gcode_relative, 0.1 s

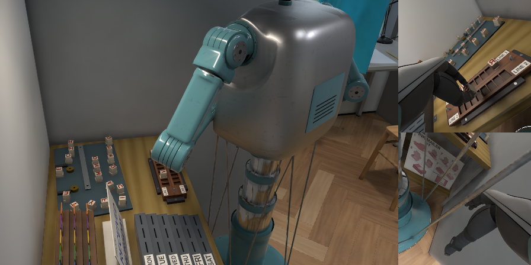R 161 -151 -5, -11 -10 -99, 76 63 -15, 96, tips 15 -12 123, 21 106 124, 4 106 125. L 213 247 78, 0 1 -100, -49 -87 -1, 6, tips 15 -31 124, 15 -61 125, 6 -45 62. Base. Camera -578 987 869, 57 -63 -53, -71 -70 7

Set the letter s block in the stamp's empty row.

T2 G91 G1 X0.0 Y0.0 Z0.0 A0.0 B0.0 C0.0 S0.0
